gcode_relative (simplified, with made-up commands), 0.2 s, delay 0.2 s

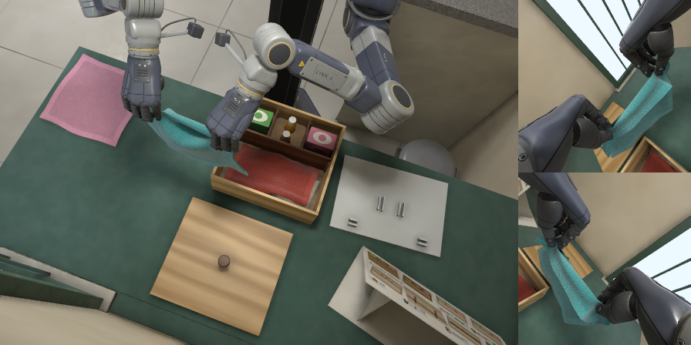R 533 -168 321, 11 0 -99, 95 30 10, 1, tips 14 35 126, 20 51 126, 4 50 127, -13 47 122, -27 49 109. L 539 -11 323, 10 -1 -99, -92 38 -10, 0, tips 14 -37 126, 20 -53 126, 4 -52 126, -13 -47 122, -27 -49 110. Base. Camera 896 139 1130, -36 -6 -93, -32 94 7

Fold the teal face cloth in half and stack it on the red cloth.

T1 G91 G1 X8.6 Y-24.8 Z0.1 A-0.2 B0.0 C-0.2 S0.0
T2 G91 G1 X8.7 Y-23.6 Z0.0 A0.2 B-0.1 C-0.2 S0.0
